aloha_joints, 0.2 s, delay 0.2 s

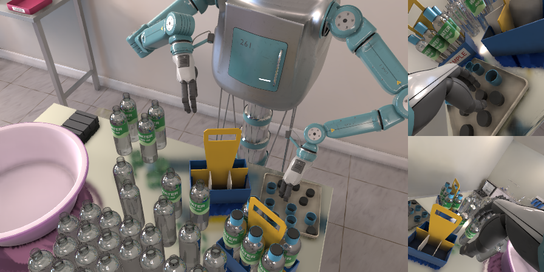R joints 55 31 -44 126 47 -85 44, 437 -53 338, 6 25 -97, 88 45 17, 76, tips 15 1 124, 21 92 125, 4 92 125. L joints 37 63 -86 119 1 -56 87, 350 269 27, 0 0 -100, -100 0 0, 34, tips 15 -22 124, 21 -71 125, 4 -72 125. Torso joints 443. Base. Camera 1123 385 1003, -61 -36 -71, -52 85 2
[0.638, 1.103, -1.495, 2.074, 0.017, -0.972, 1.525, 0.36, 0.015, -0.022, 0.124, 0.021, -0.071, 0.125, 0.004, -0.072, 0.125, 0.961, 0.539, -0.768, 2.198, 0.827, -1.490, 0.775, 0.79, 0.015, 0.001, 0.124, 0.021, 0.092, 0.125, 0.004, 0.092, 0.125, 0.443, 0.000, 0.000, 0.000]

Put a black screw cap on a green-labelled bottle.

[0.626, 1.091, -1.496, 2.051, 0.001, -0.960, 1.534, 0.25, 0.015, -0.028, 0.124, 0.021, -0.066, 0.125, 0.004, -0.065, 0.125, 0.729, 0.662, -0.510, 2.301, 0.839, -1.447, 0.791, 0.79, 0.015, 0.002, 0.124, 0.021, 0.093, 0.125, 0.004, 0.093, 0.125, 0.442, 0.000, 0.000, 0.000]
